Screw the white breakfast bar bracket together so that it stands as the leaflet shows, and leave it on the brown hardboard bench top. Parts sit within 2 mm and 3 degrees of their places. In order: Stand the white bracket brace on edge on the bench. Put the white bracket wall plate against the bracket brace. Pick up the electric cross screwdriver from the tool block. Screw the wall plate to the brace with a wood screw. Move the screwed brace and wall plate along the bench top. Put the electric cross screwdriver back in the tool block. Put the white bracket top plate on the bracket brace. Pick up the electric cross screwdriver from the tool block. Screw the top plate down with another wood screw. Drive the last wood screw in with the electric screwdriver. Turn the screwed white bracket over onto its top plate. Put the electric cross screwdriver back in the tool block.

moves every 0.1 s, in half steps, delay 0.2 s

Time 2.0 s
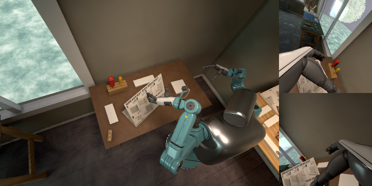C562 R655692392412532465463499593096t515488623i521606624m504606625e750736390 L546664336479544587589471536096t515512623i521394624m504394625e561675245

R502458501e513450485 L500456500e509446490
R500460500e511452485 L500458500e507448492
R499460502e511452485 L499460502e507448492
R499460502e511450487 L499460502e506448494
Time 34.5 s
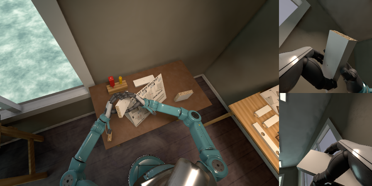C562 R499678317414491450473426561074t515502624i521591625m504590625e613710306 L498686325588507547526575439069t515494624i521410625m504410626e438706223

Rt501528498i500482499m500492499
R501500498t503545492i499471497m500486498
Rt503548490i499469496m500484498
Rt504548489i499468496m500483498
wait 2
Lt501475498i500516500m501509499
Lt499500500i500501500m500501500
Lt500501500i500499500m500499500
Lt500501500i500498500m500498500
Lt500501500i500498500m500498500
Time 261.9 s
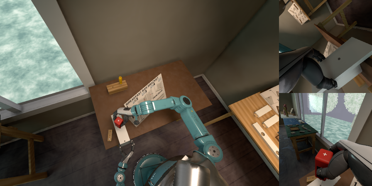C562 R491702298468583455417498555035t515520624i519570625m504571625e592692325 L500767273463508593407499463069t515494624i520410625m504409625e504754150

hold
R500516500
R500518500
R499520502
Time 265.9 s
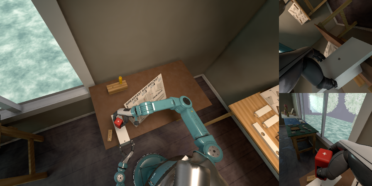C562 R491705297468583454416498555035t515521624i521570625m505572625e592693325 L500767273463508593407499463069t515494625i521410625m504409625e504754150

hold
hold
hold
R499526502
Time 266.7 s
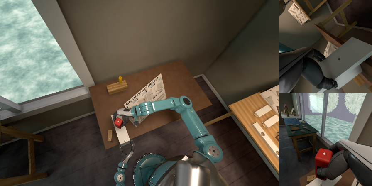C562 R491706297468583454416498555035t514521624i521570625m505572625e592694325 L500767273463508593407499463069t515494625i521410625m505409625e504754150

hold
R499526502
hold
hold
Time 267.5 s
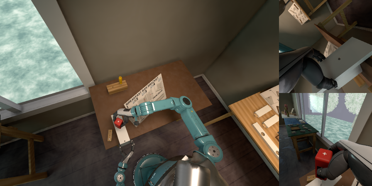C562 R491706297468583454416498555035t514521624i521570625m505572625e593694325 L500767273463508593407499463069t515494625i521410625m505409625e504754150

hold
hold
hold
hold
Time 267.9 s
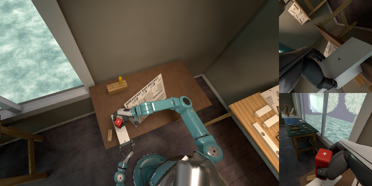C562 R491706297468583454416498554035t514521624i521570625m505572625e593694325 L500767273463508593407499463069t515494625i521410625m505409625e504754150

hold
hold
R499522502
R499512502
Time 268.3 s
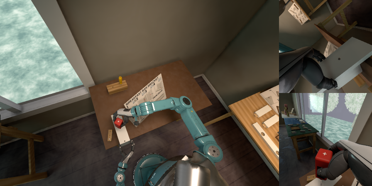C562 R491706297468583454416498554035t514521624i521570625m505572625e593694325 L500767273463508593407499463069t515494625i521410625m505409625e504754150

R499504502
R497502501
hold
R499504502
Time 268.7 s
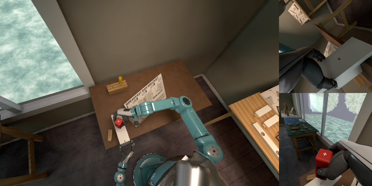C562 R491706298469583454416499555035t513521624i521570625m505572625e592693325 L500767273463508593407499463069t515494625i521410625m505409625e504754150

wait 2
R499508502
R499512502
R499516502
R499520502
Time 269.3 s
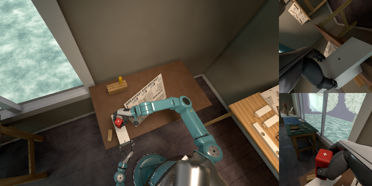C562 R491706298469583454417499555035t513521624i521570625m505572625e592693325 L500767273463508593407499463069t515494625i521410625m505409625e504754150

R499524502
R499528502
hold
R499530504
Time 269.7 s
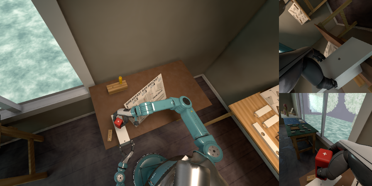C562 R491706297468583454416498555035t514521624i521570625m505572625e592694325 L500767273463508593407499463069t516494625i521410625m505409625e504754150

hold
hold
hold
hold
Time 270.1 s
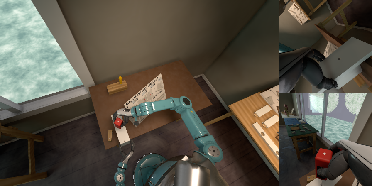C562 R490706297468583454416498554035t514521624i521570625m505572625e593694325 L500767273463508593407499463069t515494625i521410625m505409625e504754150

hold
hold
hold
R499528502
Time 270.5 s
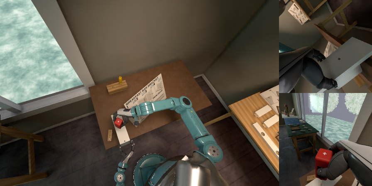C562 R490707297468583454416498554035t514521624i521570625m505572625e593694325 L500767273463508593407499463069t515494625i521410625m505409625e504754150

hold
hold
hold
hold
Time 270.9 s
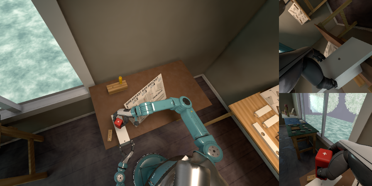C562 R491707297468583454416498554035t514521624i521570625m505572625e593694325 L500767273463508593407499463069t515494625i521410625m505409625e504754150

R499528504
hold
hold
hold
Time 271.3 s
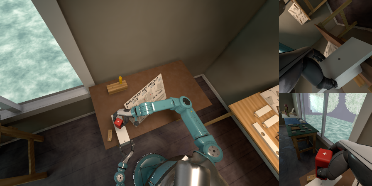C562 R491707297468583454416498554035t513521624i521570625m505572625e593694325 L500767273463508593407499463069t516494625i521410625m505409625e504754150

hold
R499530504
hold
hold
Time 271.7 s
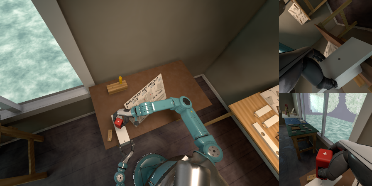C562 R491707297468583454416498554035t512522623i522570625m505573626e593694325 L500767273463508593407499463069t516494625i521410625m505409625e504754150

hold
hold
R497528503
hold
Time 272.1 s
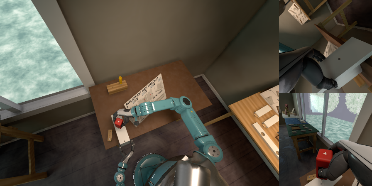C562 R491707297469583454416498554035t511522623i522570625m506573626e593694325 L500767273463508593407499463069t516494625i521410625m505409625e504754150

hold
hold
R499520504
R499514504
R499508504
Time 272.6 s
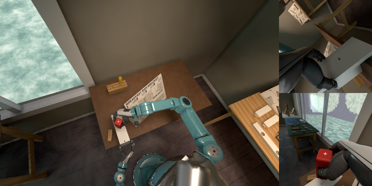C562 R491707297469583454416498554035t511522623i522570625m506573626e592694325 L500767273463508593407499463069t516494625i521410625m505409625e504754150

R499502504
hold
hold
hold
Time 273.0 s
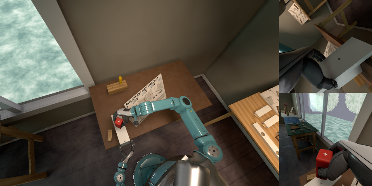C562 R491707298469583454416499555035t511522623i521571625m505573626e592694325 L500767273463508593407499463069t515494625i521410625m505409625e504754150

R498480499
R496460499
R489448488500508506500
R480458477501516511500
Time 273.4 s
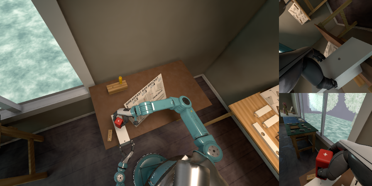C562 R490703298469584455417499556036t512521623i521571625m505573626e591692325 L500767273463508593407500463069t515494625i521410625m505409625e504754150

R466486462501522515500t506544482
R454520452503526518500e464514482 Lt504453488i498533496m501519498
R448550452500516513500e457528476
R446570458499500502500e456534473
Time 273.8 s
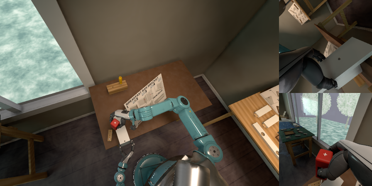C562 R483700291455580461426491567035t511521623i521570625m505573626e585691322 L500767273463508593407499463069t516494625i521410625m505409625e504754150

R446586470499484491500e459534472
R450590480499476485500e463528471
R457588484499474485500e465524472
R464580487498476487500e469522473
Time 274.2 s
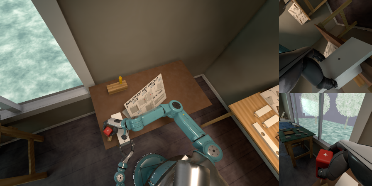C562 R472717284461582457421495561035t511521623i521570625m505573626e576698317 L500767273463508593407499463069t516494625i520410625m505409625e504753150

R479564493499486491500e481522481
R492546499e495520490
R499526502500498500500e503512499
hold
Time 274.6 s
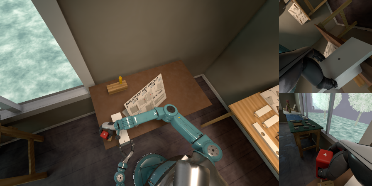C562 R467730282472584453415501552035t511521623i521570625m505573626e571701313 L500767273463508593407499463069t516494625i520410625m505409625e504754150

hold
hold
R502498501
R501502503
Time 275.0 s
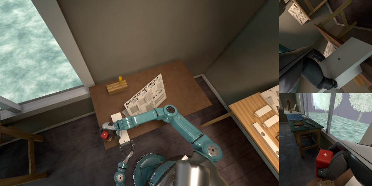C562 R467732282472583452414501552035t511521623i521570625m505573626e572703313 L500767273463508593407499463069t516494625i520410625m505409625e504754150

R501508504499500497500
R501508504
R502504501499500497500
hold
R500498500
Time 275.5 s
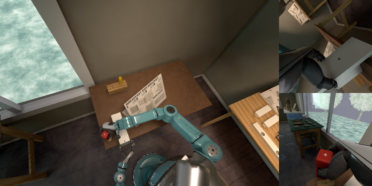C562 R467734283473583452414502552035t511521623i521570625m505573626e572703312 L500767273463508593407499463069t516494625i520410625m505409625e504754150

hold
hold
R500500500
R500504500t506543482
R501506498
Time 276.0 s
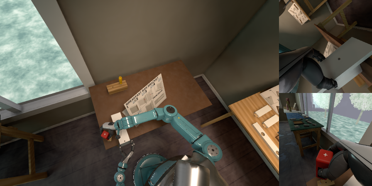C562 R467734283474583452415503552035t511521623i521570625m505573626e572703312 L500767273463508593407499463069t516494625i520410625m505409625e504754150

R501504498
R500506500
hold
R500508500
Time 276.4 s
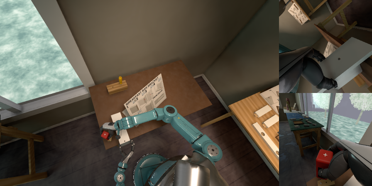C562 R467735282473583452414503552035t510521623i521570625m505573626e572704312 L500767273463508593407499463069t516494625i520410625m505409625e504754150

hold
hold
hold
hold
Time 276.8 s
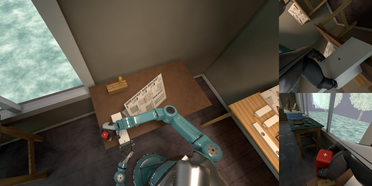C562 R467735282473583452414503552035t510521623i521570625m505573626e571704312 L500767273463508593407499463069t516494625i520410625m505409625e504754150

hold
hold
hold
hold
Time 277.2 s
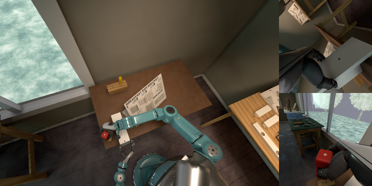C562 R467735282473583451414503552035t510521623i521570625m505573626e571704312 L500767273463508593407499463069t516494625i520410625m505409625e504754150

hold
hold
hold
hold
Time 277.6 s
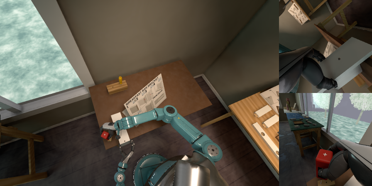C562 R467735282473583451414503552035t510521623i521570625m505573626e571704312 L500767273463508593407499463069t516494625i520410625m505409625e504754150

hold
hold
hold
hold
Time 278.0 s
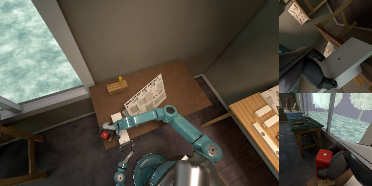C562 R467735282473583451414503552035t511521623i521570625m505573626e571704312 L500767273463508593407499463069t516494625i520410625m505409625e504754150

hold
hold
hold
hold
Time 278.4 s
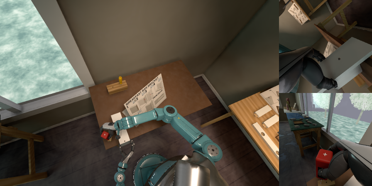C562 R467735282474583451414503552035t511521623i521570625m505573626e571704312 L500767273463508593407499463069t516494625i520410625m505409625e504754150

hold
hold
hold
hold
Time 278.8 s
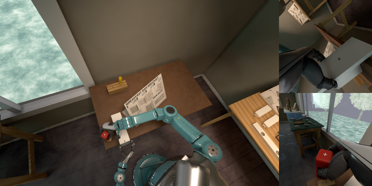C562 R467735282474583451414503552035t511521623i521570625m505573626e571704312 L500767273463508593407499463069t516494625i520410625m505409625e504754150

hold
hold
hold
hold
